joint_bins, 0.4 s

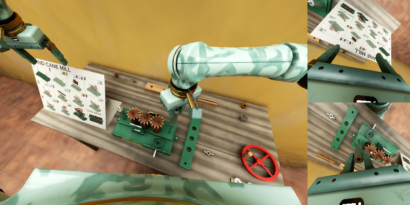R joints 91 25 -90 121 123 -111 103, 344 -61 249, -2 -1 -100, -49 87 0, 25. L joints 122 69 -112 96 127 -102 58, 484 425 340, 15 1 -99, -1 100 1, 110. Torso joints 377. Base. Camera 124 5 623, 57 4 -82, 6 -100 0

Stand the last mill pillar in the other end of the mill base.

125 128 126 128 123 129 127 46 128 128 128 128 128 128 128 255 128 128 128 128
